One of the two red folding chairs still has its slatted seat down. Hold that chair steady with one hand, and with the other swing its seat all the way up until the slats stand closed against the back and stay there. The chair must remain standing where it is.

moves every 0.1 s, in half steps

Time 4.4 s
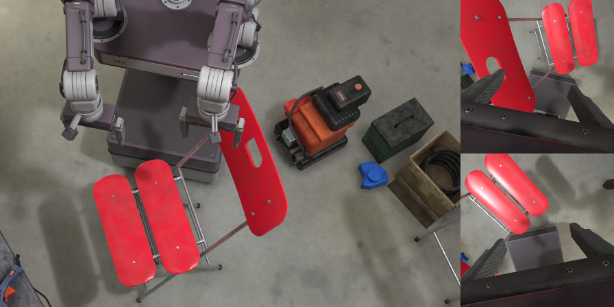C568 R440872405500600500402500519110e436795468 L509856399500600500402500519110e522791461

R499498503 L501498502
R497514502499502494500 L508502498499498503500
R493540500495502484500 L519508493500494507500
R486564499492504475500 L532514488502490511500
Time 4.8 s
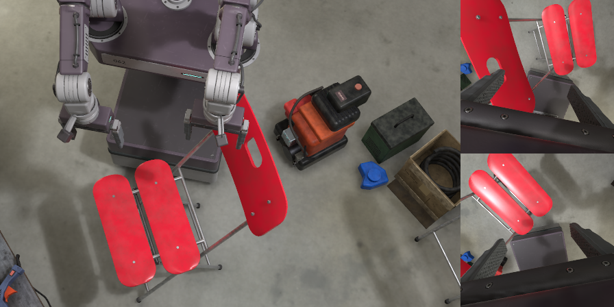C568 R439876405505600499402505520110e435795468 L511856398498600500402498517110e523791460

R481580500489506470500 L543516486501488513500
R478588502489506467500 L549514484499488514500
R477590505488506465500 L552512485499488514500
R477592505488506465500 L552512485501486513500
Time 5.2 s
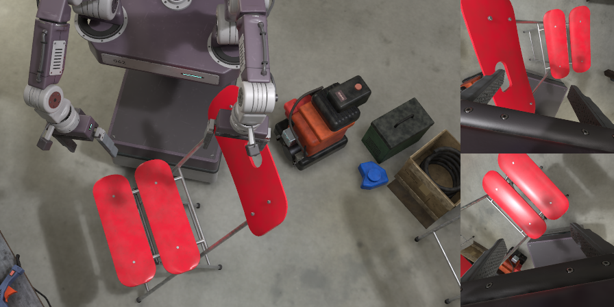C568 R435894405529595491407531522110e427797465 L521860394487599500401487509110e527792458

R477592505488508465500 L552510485501486513500
R475590506488508465500 L552510485500488516500
R476590507487506466500 L552510485500488516500
R476590507487506466500 L553510487501486513500
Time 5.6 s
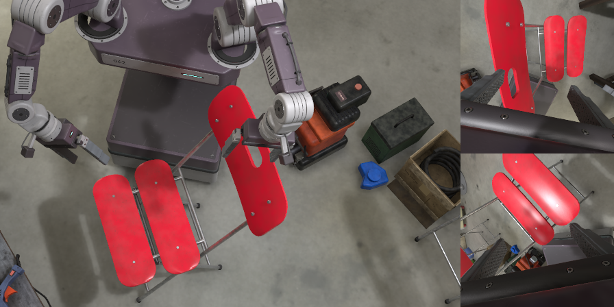C568 R429917406555581480422558523110e412808455 L533863390474596499404474498110e534795453

R476590507487506466500 L553508487501486513500
R476590507488508468500 L553508487499486514500
R476592507489508467500 L552510485500488516500
R476592507488508465500 L552512485502488515500
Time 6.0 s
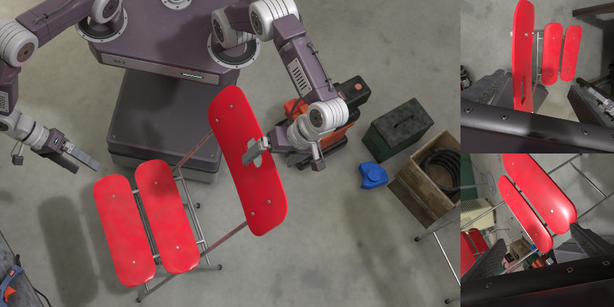C568 R424937408573562471441578521110e393832448 L545865387463593497408462488110e542799447

R476592507487508466500 L550512486502488515500
R479590508488508468500 L548512487501488513500
R483584506490508471500 L545514489501488513500
R489570504493506476500 L534514491500490512500
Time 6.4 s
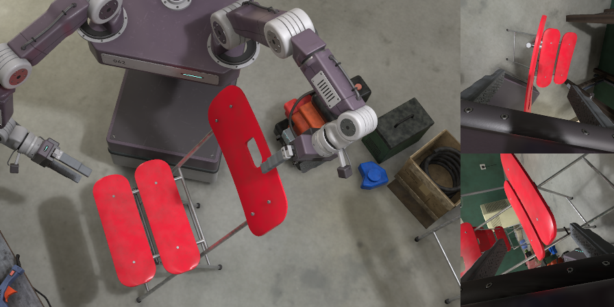C568 R420955409583541462463591516110e382866451 L554868384453588495414453480110e551806442

R498552501494504483500 L524514493500492507500
R503532501497504490500 L511510496499496505500
R502512499498502497500
hold
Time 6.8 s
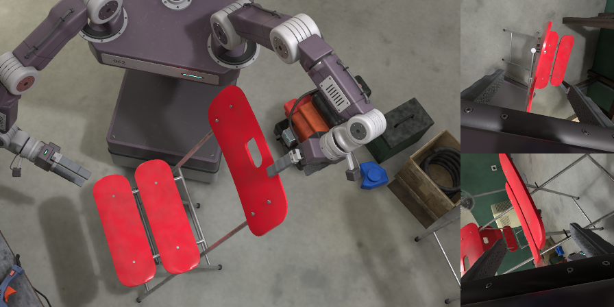C568 R420961409585534460469594514110e383881455 L557870383450586493416450478110e555809440

hold
hold
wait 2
R499498503
hold
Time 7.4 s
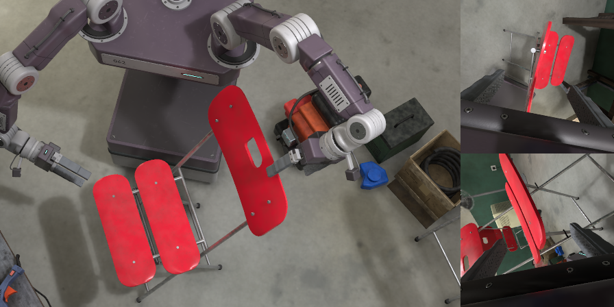C568 R420961409585534460469594514110e383881455 L556870383450587493416450478110e555809440

hold
R503500501500500500490 L498500501500500500490
R513504494 L490516499
R526510489500500500470 L480536498502500499468
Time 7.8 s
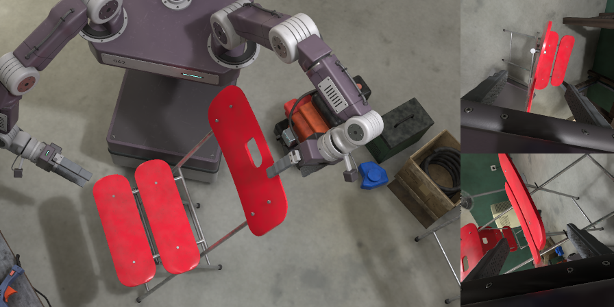C568 R422962408585534460469594514086e383881454 L555872383450587494416450478086e554809440

R540516481 L469556495
R548518476500502500480 L464566494499498498478
R544516480 L466558495
R532512488500500500473 L474542499500500500481
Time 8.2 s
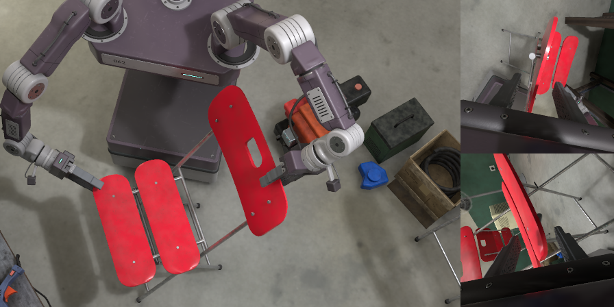C568 R431966403585534460469594515046e389883450 L548885381451587494416451477042e551808439

R522508489 L482530501
R515506493 L488520500
R508502498 L493510500
hold
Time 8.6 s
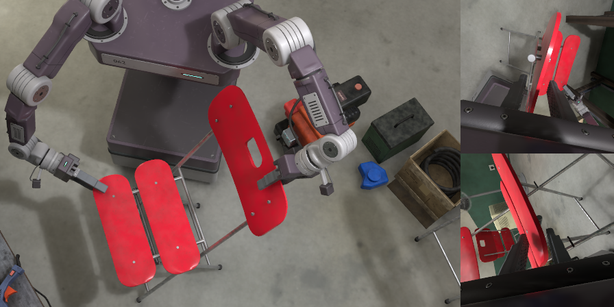C568 R434967402585534460469594515033e391885448 L546889381451587494416451477037e551809438

L501498502
L501496502499500498464
hold
hold
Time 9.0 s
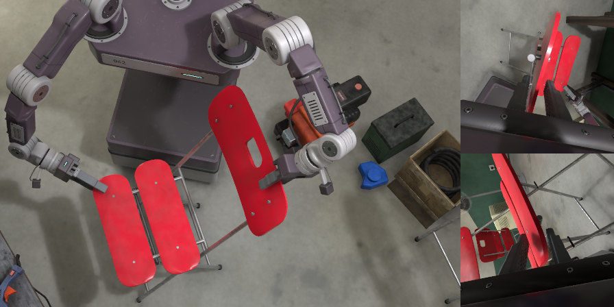C568 R433967402585534460469594515033e391885448 L546889381452587494416451477011e550808438

hold
hold
L497498502500500500500
hold
hold
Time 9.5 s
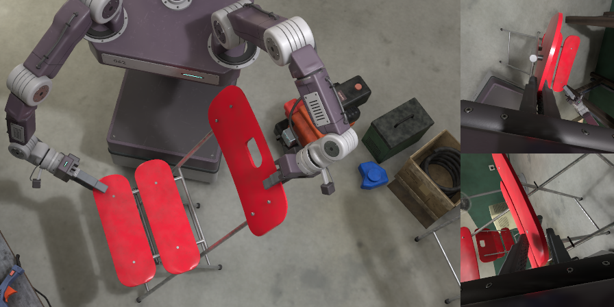C568 R434967402585534460469594515033e391885448 L546889381451587493416450477005e551808438

hold
R501482502495498503500 L496496500
R504462502490496506500
R509436504483492510500
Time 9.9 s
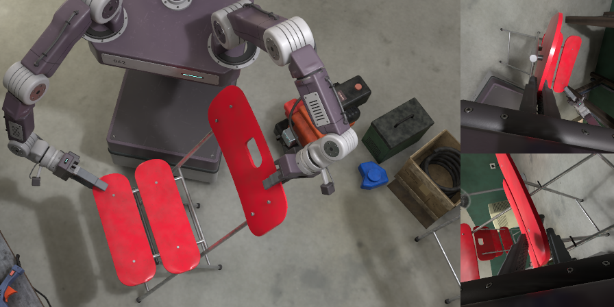C568 R434963402585535460467594511034e390880447 L546889381451587493416450477005e551809438

R516418504480486514500
R526406508478484518500
R534402510478482518500
R544402515480480517500
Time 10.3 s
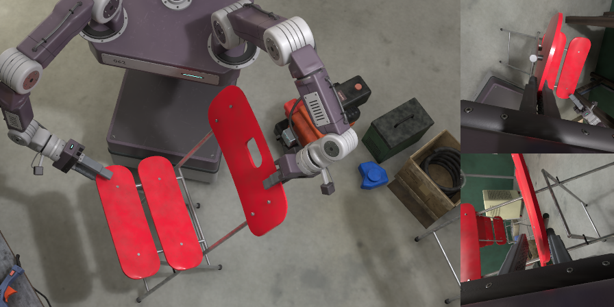C568 R440943404584541464453588492034e391857443 L546889381451587493416450477005e551809438

R550406517480480517500
R557412521483478518500
R564416525484478519500
R572424527486478520500
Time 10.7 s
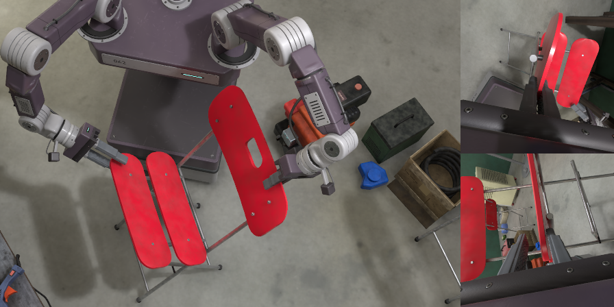C568 R452926409581550470443578475034e401833442 L546889381451587493416450477005e551809438

R578430528486478520500
R583440529488480519500
R587448532491480520500
R589458535494480520500
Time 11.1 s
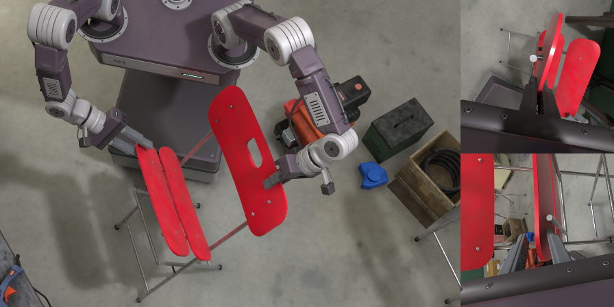C568 R470914415576561477435566461033e419813447 L546889381451587493416450477005e551809438

R592466536494482520500
R593476535495484519500
R592482536497484518500
R585492533497486518500
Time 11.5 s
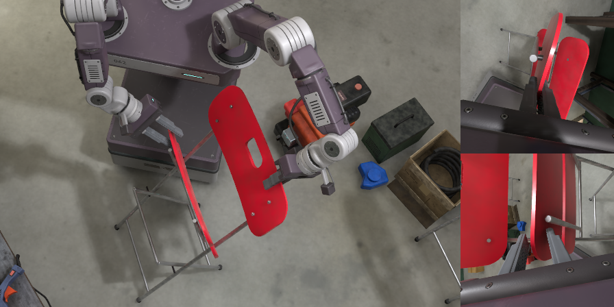C568 R487910421568571483431555453033e438803457 L546889381451587493416450477005e551808438

R577498531498488515500
R564502525498490513500
R549504519499492510500
R534504514500496507500
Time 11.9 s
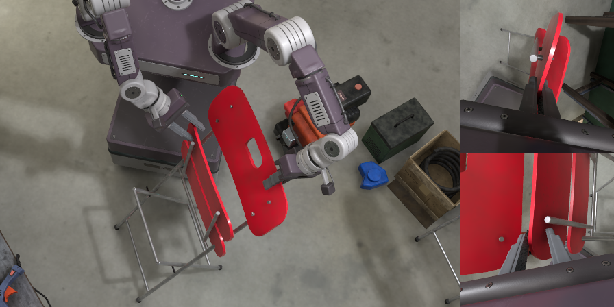C568 R502911426561578487429547447033e449801462 L546889381451587493416450477005e551808438

R521504511500498504500
R509500506
hold
R501498502499498498500
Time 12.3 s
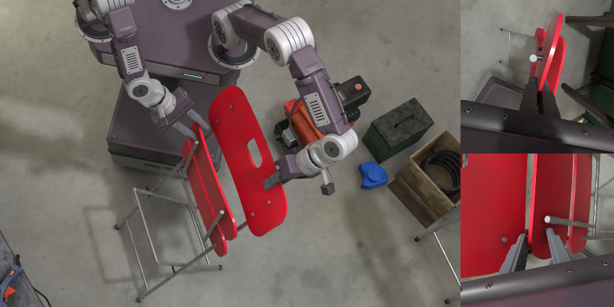C568 R504911427559580488428545447033e451801463 L546889381451587493416450478005e551809438

hold
hold
R497496502500500500513
R493490504500500500523 L495496503500500500540
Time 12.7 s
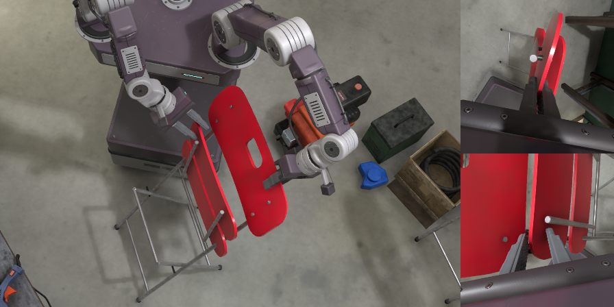C568 R504911427559580487428545447033e451800463 L546889381451587493416450478005e551809438

R483478506
R472464508499498498524 L497496502502500499540
R465454507 L501490502501500497540
R463450508502500499523 L509482504499500498540
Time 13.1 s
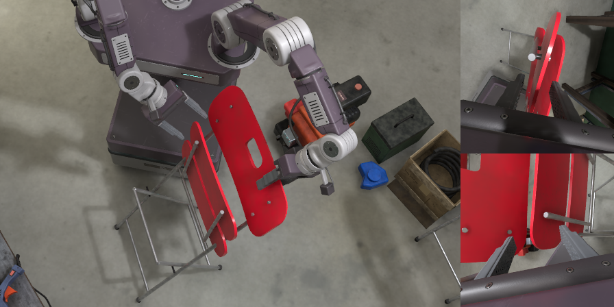C568 R498903429560579487429545446090e446796469 L546888381451587494416451477049e550808438

R466450509 L522458505498500501540
R467454508500500500510 L536434506500500500540
R472464508 L545420508500500500525
R478474506 L545418508
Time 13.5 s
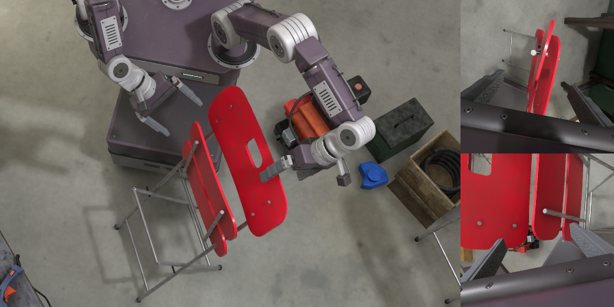C568 R492894430560579487429545446110e441792477 L554874382451587493416451478110e553808440

R486482504 L535434507
R492488502 L522456505
L511478503
L504492502
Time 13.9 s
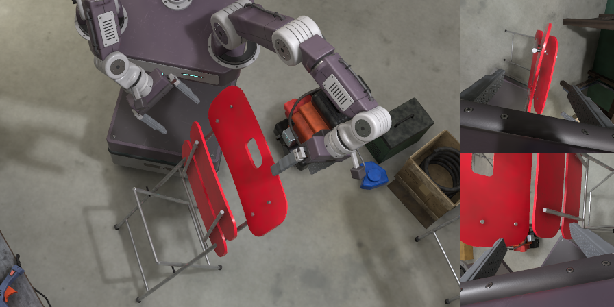C568 R491892430560579488429545446110e439791480 L559866383451587493416451478110e556810439

hold
hold
hold
hold
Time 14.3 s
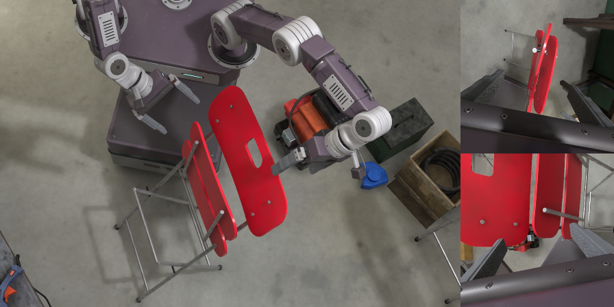C568 R491892430560579488429545446110e439791480 L559866383451587494416451478110e556810439

hold
hold
hold
hold
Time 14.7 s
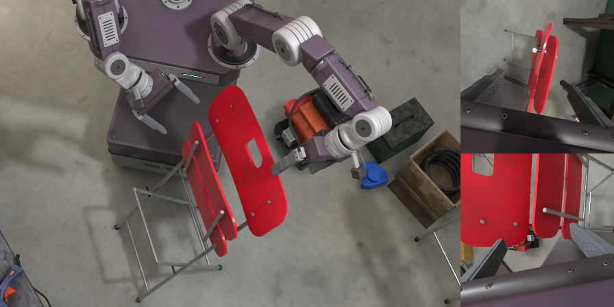C568 R491892430560579488429545446110e439791480 L559866383451587494416451478110e556810439

done
